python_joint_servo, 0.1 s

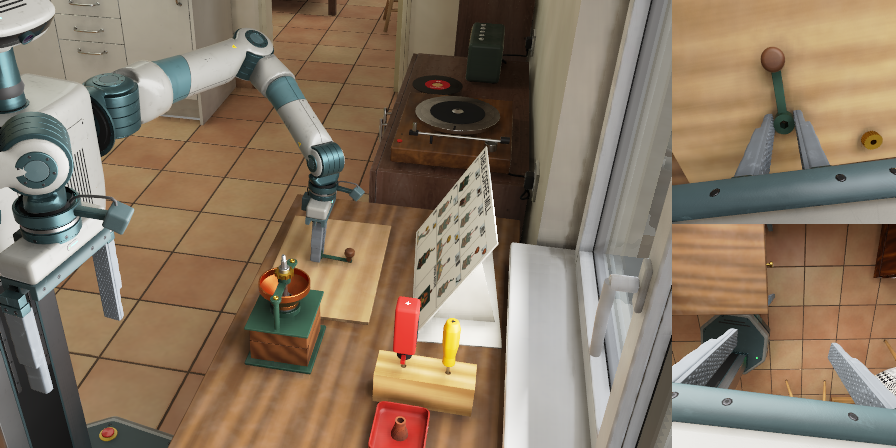R joints -16 129 35 116 -51 85 -139, 448 -356 461, 0 0 -100, 0 -100 0, 128. L joints 86 82 -117 114 -101 65 44, 400 511 24, -8 -1 -100, 17 -99 0, 28. Torso joints 712. Base. Camera 987 -892 1080, -30 79 -54, 93 36 1
right.servo_j([-0.286, 2.248, 0.602, 2.022, -0.893, 1.479, -2.417])
right.gripper.move(0.128)
left.servo_j([1.503, 1.428, -2.038, 1.984, -1.755, 1.142, 0.761])
left.gripper.move(0.028)
torso.move(0.712)
base.move(0.000, 0.000, 0.000)

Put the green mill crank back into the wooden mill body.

left.servo_j([1.505, 1.429, -2.036, 1.986, -1.752, 1.147, 0.760])
left.gripper.move(0.016)
